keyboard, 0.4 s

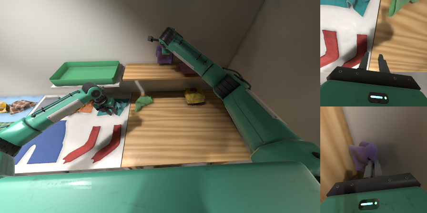R 30 321 767, -5 55 84, -3 -84 55, 7. L -307 579 399, 17 99 1, 98 -17 5, 30. Base. Head -3 52. Camera 793, 0 79 62, 100 0 0

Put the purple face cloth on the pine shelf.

R> f12 w10 i1 x2
